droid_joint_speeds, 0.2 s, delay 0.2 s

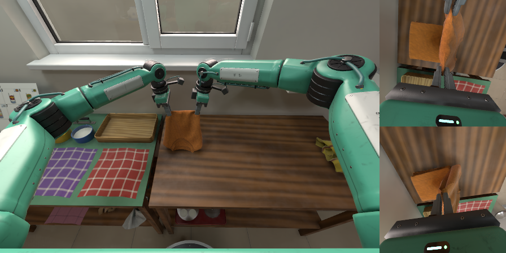R joints 100 17 -110 72 -70 69 141, 697 -36 222, 1 17 -98, -100 0 -1, 6. L joints 82 26 -81 76 89 -87 -41, 692 100 219, -1 -18 -98, -100 1 1, 8. Torso joints 648. Base. Head 0 45. Camera 138 0 681, 70 0 -71, 0 -100 0

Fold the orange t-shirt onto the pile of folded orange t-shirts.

[-0.10, -0.13, 0.02, -0.35, 0.00, 0.02, -0.20, 0.96, -0.02, -0.13, 0.01, -0.33, -0.05, 0.05, -0.20, 0.92, 0.000, 0.000, 0.000, 0.00, 0.00, 0.00]
